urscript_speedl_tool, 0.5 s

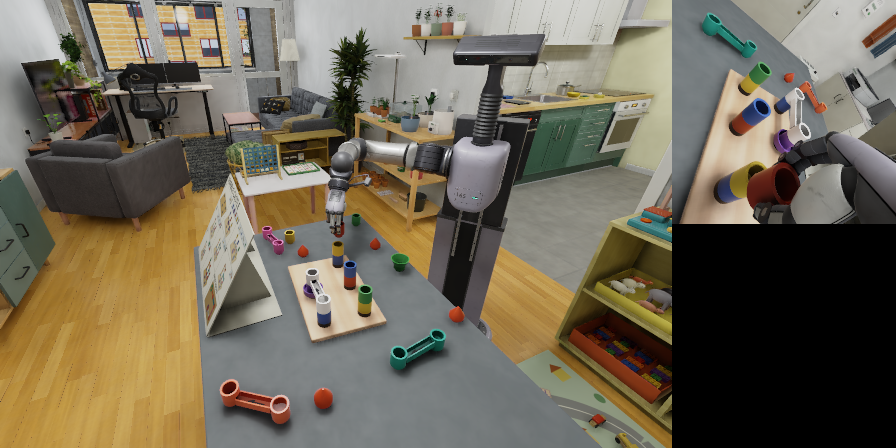R 5 497 854, 1 100 0, -27 0 -96, 27, tips 13 19 104, 20 59 105, 5 58 105, -8 36 47. Base. Camera 636, 0 49 87, 100 0 0

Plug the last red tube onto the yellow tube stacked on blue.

speedl(in_tool([0.004, 0.025, -0.002, 0.00, -0.01, 0.00]), a=5)
rq_move(218)
set_thumb([0.000, 0.000, 0.000])
set_index([0.000, 0.000, 0.000])
set_middle([0.000, 0.000, 0.000])
set_ring([0.000, 0.000, 0.000])
set_base([0.000, 0.000, 0.000])
